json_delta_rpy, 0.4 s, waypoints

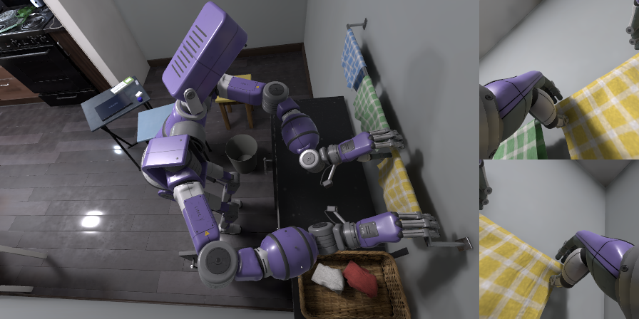R 685 -382 1161, 98 0 -17, 17 0 98, 37, tips 15 21 124, 21 73 126, 4 73 125, -12 73 121. L 687 -171 1160, 98 -1 -18, -18 0 -98, 37, tips 15 -21 124, 21 -73 125, 4 -73 125, -13 -73 122. Base. Camera 349 -537 1750, -14 52 -84, 99 3 -15

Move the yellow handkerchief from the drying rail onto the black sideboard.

{"right": {"grip": 0.21, "thumb": {"thumb_x": 0.1, "thumb_y": 7.5, "thumb_z": 0.0}, "index": {"index_x": 0.0, "index_y": -12.3, "index_z": -1.0}, "middle": {"middle_x": 0.0, "middle_y": -8.8, "middle_z": 0.0}, "ring": {"ring_x": 0.0, "ring_y": -7.0, "ring_z": 0.0}}, "left": {"position": {"x": 0.0, "y": -0.2, "z": 0.0}, "rotation": {"roll": -0.1, "pitch": 0.0, "yaw": 0.0}, "grip": 0.24, "thumb": {"thumb_x": 0.1, "thumb_y": -7.5, "thumb_z": 0.0}, "index": {"index_x": 0.0, "index_y": 7.0, "index_z": 0.0}, "middle": {"middle_x": 0.0, "middle_y": 7.0, "middle_z": 0.0}, "ring": {"ring_x": 0.0, "ring_y": 8.8, "ring_z": 0.0}}, "base": {"forward": -0.1, "left": 0.0, "turn_left": 0.0}}
